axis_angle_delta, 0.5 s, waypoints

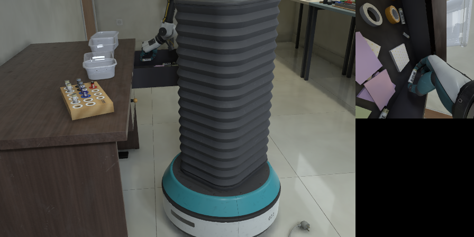R -152 -642 637, -22 -53 -82, 90 -44 4, 27, tips 14 21 124, 15 82 125, 6 45 63, -10 42 56, -22 42 51. Base. Camera 1106 797 1141, -65 -63 -42, -68 73 -3

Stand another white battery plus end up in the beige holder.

position: 3.6 2.4 3.5; rotation: -0.15 -0.12 0.98 34.7; gripper: 1.2; thumb: 0.1 1.1 -0.2; index: 0.0 -1.1 -0.1; middle: 0.0 0.0 0.0; ring: 0.0 0.0 0.0; little: 0.0 0.0 0.0
base: 0.0 0.0 0.0
